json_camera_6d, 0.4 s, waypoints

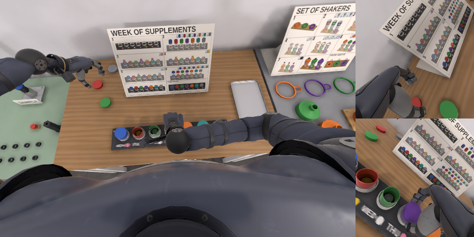R -34 42 650, 0 36 93, -18 -92 35, 45, tips 15 15 124, 24 75 125, 6 76 125, -10 43 56, -22 42 51. L -362 -173 653, 0 36 93, -50 81 -31, 63, tips 15 -8 124, 24 -86 126, 6 -86 125, -10 -40 66, -21 -39 60. Base. Head -6 69. Camera 674, 0 -36 -93
{"right": {"position": [-0.034, 0.042, 0.650], "rotation": [-0.983, 0.169, -0.068, -0.182, -0.918, 0.353], "gripper": 0.045, "thumb": [0.015, 0.015, 0.124], "index": [0.024, 0.075, 0.125], "middle": [0.006, 0.076, 0.125], "ring": [-0.010, 0.043, 0.056], "little": [-0.022, 0.042, 0.051]}, "left": {"position": [-0.362, -0.173, 0.653], "rotation": [0.866, 0.465, -0.183, -0.499, 0.807, -0.314], "gripper": 0.063, "thumb": [0.015, -0.008, 0.124], "index": [0.024, -0.086, 0.126], "middle": [0.006, -0.086, 0.125], "ring": [-0.010, -0.040, 0.066], "little": [-0.021, -0.039, 0.060]}, "base": [0.000, 0.000, 0.000], "head": [-0.099, 1.200]}

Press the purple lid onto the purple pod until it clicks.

{"right": {"position": [-0.033, 0.038, 0.638], "rotation": [-0.984, 0.164, -0.067, -0.178, -0.916, 0.360], "gripper": 0.063, "thumb": [0.015, 0.004, 0.124], "index": [0.024, 0.086, 0.125], "middle": [0.007, 0.088, 0.125], "ring": [-0.010, 0.043, 0.059], "little": [-0.021, 0.041, 0.051]}, "left": {"position": [-0.413, -0.197, 0.714], "rotation": [0.942, 0.314, -0.117, -0.335, 0.879, -0.339], "gripper": 0.064, "thumb": [0.015, -0.007, 0.124], "index": [0.024, -0.086, 0.126], "middle": [0.006, -0.086, 0.125], "ring": [-0.010, -0.041, 0.066], "little": [-0.021, -0.040, 0.059]}, "base": [0.000, 0.000, 0.000], "head": [-0.098, 1.199]}
